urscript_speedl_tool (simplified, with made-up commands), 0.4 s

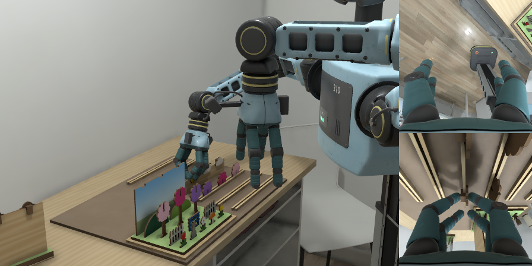R -35 608 1535, -19 93 -32, 85 -1 -52, 10, tips 19 -15 131, 19 12 132, -19 11 131, -19 -10 131. L 99 341 902, 0 100 0, -12 0 99, 112, tips 19 66 131, 19 -66 131, -19 -66 131, -19 66 131. Base. Camera 676, 0 30 95, 100 1 0

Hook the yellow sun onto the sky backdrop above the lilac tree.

right: speedl(in_tool([-0.008, 0.001, -0.020, 0.00, 0.00, 0.00]), a=5)
right: rq_move(255)
right: set_thumb([0.002, 0.014, -0.005])
right: set_index([0.000, -0.021, -0.010])
right: set_middle([0.000, -0.025, -0.009])
right: set_ring([0.000, 0.023, -0.009])
left: speedl(in_tool([0.000, 0.000, 0.000, 0.00, 0.00, 0.00]), a=5)
left: rq_move(0)
left: set_thumb([0.000, 0.000, 0.000])
left: set_index([0.000, 0.000, 0.000])
left: set_middle([0.000, 0.000, 0.000])
left: set_ring([0.000, 0.000, 0.000])
set_base([0.000, 0.000, 0.000])
